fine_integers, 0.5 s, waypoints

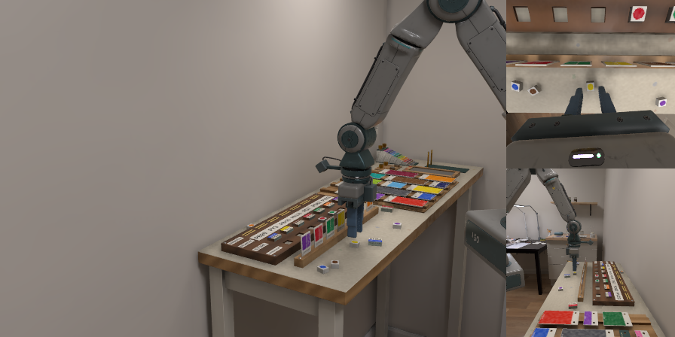R 423 -154 23, 0 1 -100, -57 -82 0, 30. Base. Camera 756 1027 491, -8 -96 -25, -100 9 -2
42313,-15373,2263,-29958,9309,61,2953,0,0,0

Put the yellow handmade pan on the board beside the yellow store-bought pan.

42381,-15330,-135,-29935,9305,50,2953,-2,0,-1
